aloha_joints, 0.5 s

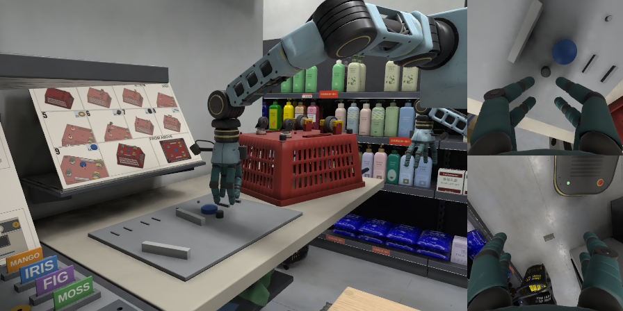R joints -11 15 7 126 18 -115 -87, 334 -301 47, 0 0 -100, 0 100 0, 112, tips 19 -66 131, 19 66 131, -19 66 131, -19 -66 131. L joints 75 103 -104 88 -85 61 -61, 286 612 66, 0 0 -100, 71 -71 0, 31, tips 19 23 131, 19 -23 131, -19 -23 131, -19 23 131. Torso joints 739. Base. Camera -417 1023 303, 84 -51 -17, -52 -85 0
[1.309, 1.797, -1.814, 1.541, -1.486, 1.071, -1.070, 0.27, 0.019, 0.023, 0.131, 0.019, -0.023, 0.131, -0.019, -0.023, 0.131, -0.019, 0.023, 0.131, -0.197, 0.260, 0.125, 2.196, 0.309, -2.009, -1.512, 1.00, 0.019, -0.066, 0.131, 0.019, 0.066, 0.131, -0.019, 0.066, 0.131, -0.019, -0.066, 0.131, 0.739, 0.000, 0.000, 0.000]

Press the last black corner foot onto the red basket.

[1.258, 1.716, -1.893, 1.468, -1.439, 0.946, -1.083, 0.28, 0.019, 0.023, 0.131, 0.019, -0.024, 0.131, -0.019, -0.023, 0.131, -0.019, 0.023, 0.131, -0.197, 0.260, 0.125, 2.196, 0.309, -2.008, -1.512, 1.00, 0.019, -0.066, 0.131, 0.019, 0.066, 0.131, -0.019, 0.066, 0.131, -0.019, -0.066, 0.131, 0.739, 0.000, 0.000, 0.000]
